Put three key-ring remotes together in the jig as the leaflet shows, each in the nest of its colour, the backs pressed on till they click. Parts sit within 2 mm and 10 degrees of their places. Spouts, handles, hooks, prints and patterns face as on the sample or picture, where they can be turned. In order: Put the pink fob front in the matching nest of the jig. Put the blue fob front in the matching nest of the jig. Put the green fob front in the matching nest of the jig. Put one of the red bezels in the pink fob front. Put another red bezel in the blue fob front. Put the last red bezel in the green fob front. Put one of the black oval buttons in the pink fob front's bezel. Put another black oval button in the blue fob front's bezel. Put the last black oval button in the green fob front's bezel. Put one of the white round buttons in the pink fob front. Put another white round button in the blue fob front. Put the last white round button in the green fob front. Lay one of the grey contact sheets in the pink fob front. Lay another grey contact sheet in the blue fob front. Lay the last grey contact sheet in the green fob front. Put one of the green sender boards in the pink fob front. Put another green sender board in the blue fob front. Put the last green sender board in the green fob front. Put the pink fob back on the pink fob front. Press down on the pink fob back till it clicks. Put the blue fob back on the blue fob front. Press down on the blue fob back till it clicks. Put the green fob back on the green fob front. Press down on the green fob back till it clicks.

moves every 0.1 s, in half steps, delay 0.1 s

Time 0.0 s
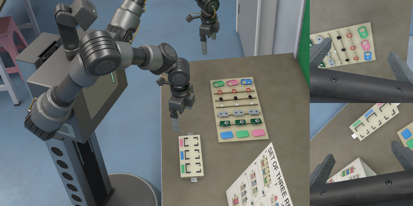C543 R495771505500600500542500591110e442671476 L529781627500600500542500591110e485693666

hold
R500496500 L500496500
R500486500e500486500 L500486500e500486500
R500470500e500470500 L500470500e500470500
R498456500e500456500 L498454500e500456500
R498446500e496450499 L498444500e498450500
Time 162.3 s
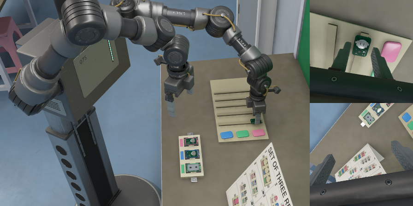C543 R495739491500600500551500586110e439639468 L573835559500600500503500400040e537730595

L500514500
L498508500
hold
hold
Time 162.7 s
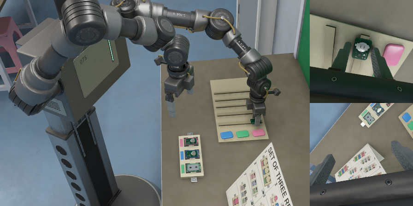C543 R495739491500600500551500586110e439639468 L573838559500600500503500400040e537732594

L500500500
L500500500500500500489
hold
L500500500
hold
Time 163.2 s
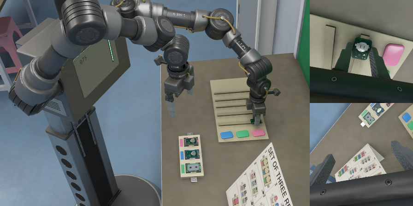C543 R495739491500600500551500586110e439639468 L573838559500600500503500400031e537733594

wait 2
L500494500
L498486500
L491476493
L478472483
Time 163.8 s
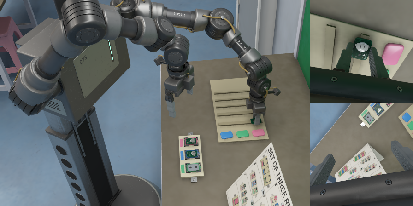C543 R495740491500600500551500586110e439639468 L573837559500600500503500400031e537732595

L456474464
L436482449
L420490435500502502500
L411496428
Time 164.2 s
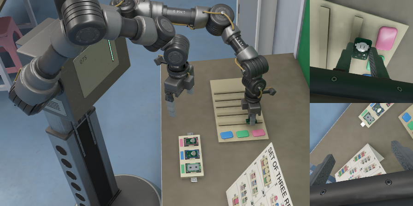C543 R495739491500600500551500586110e439639468 L565832553501600500503500400031e537729596

L405498425e499504460
L405500423500502500500
L407500425
L405500425
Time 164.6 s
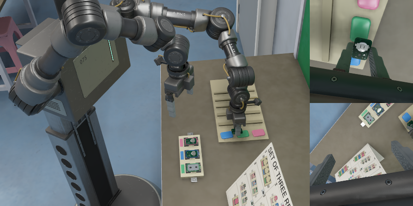C543 R495740491500600500551500586110e439639468 L547832539500600500502500400031e537730589

L405500423
L407500423
L407500425500502502500
L405500425
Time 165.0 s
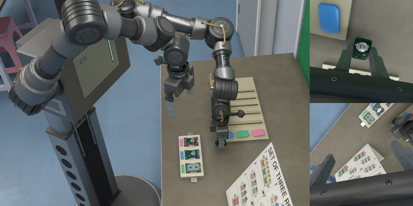C543 R495739491500600500551500586110e439639468 L529832524500600500502500400031e535733577

L409500428500502500500
L414500430e467510415
L425502440
L438504450
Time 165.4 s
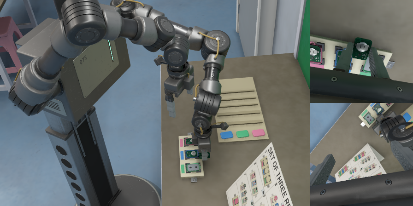C543 R495739491500600500551500586110e439639468 L511832509500600500500500400031e529737561

L456510466
L472514480
L487518490
L497516496
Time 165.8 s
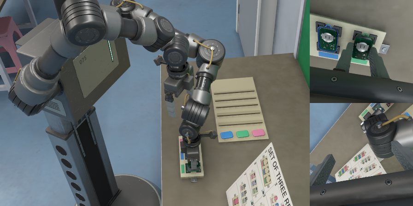C543 R495739490500600500551500586110e439639468 L501834502500600500500500400031e524739552

L500514500
L500510500
hold
hold
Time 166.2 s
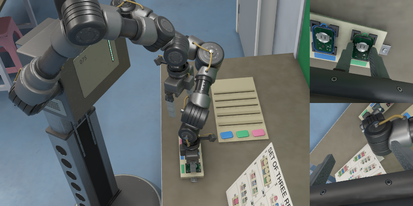C543 R495739491500600500551500586110e439639468 L500836501500600500500500400031e523741551

hold
L500500502500500500506
hold
hold
hold
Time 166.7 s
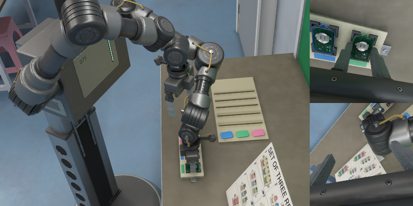C543 R495739491500600500551500586110e439639468 L500837501500600500500500400037e523741551

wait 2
L500494500
L502488500
L509482505
L521480513500500500509
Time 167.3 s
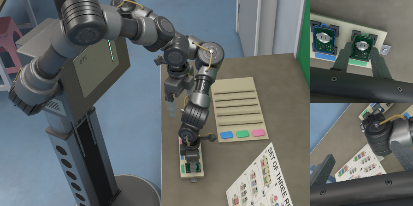C543 R495739491500600500551500586110e439639468 L501836501500600500500500400037e523741551

L541480524500498500500
L564484537500496500500
L583492547500494500500
L590498552500494500500
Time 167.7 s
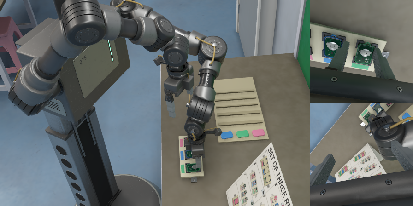C543 R495739491500600500551500586110e439639468 L508832505500600500501500400046e527737557

L592500554500494500500
L594498555500494500500
L592500554500492500500
L594500555e516480546
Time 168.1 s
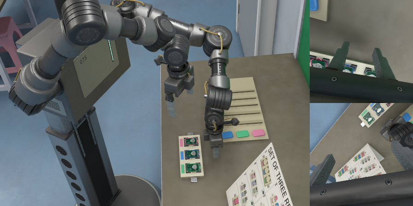C543 R495739491500600500551500586110e439639468 L526832516500600500506500400046e533735570

L592500554502494500500
L592498552500494500500
L592500554500492500500
L594500555500492498500
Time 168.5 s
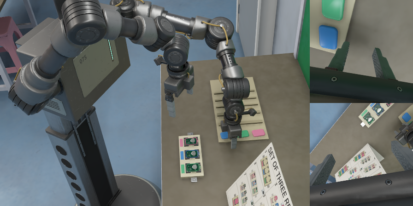C543 R495739491500600500551500586110e439639468 L544832526499600500510500400046e535732578

L590500552500494498500
L586502550500494498500
L573506542500494500500
L560510534
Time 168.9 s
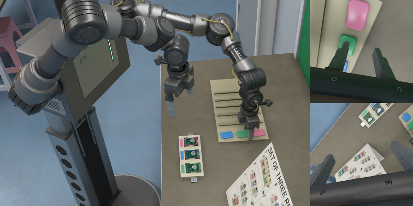C543 R495739491500600500551500586110e439639468 L563832537500600500515500401046e536731582

L543510524
L528510516500498498500
L513508508
L504506502
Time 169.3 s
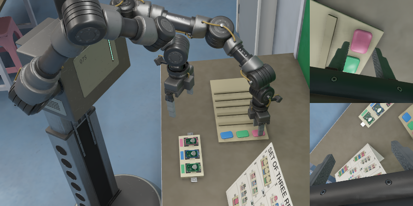C543 R495739491500600500551500586110e439639468 L572834542500600500517500401046e535732580

L500504500
hold
hold
hold
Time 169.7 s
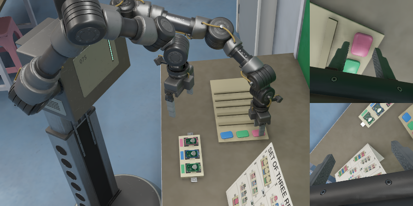C543 R495739491500600500551500586110e439639468 L573835543500600500517500401046e535733580

L500502500500502500500
L500504500500504500500
L498508500500506500500
L498512500500508500500
L500516500
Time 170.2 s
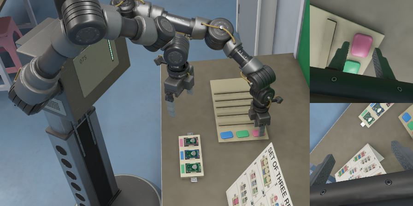C543 R495739491500600500551500586110e439639468 L573836543500600500514500401046e535734579

L500516500
L500512500
L500506500
hold
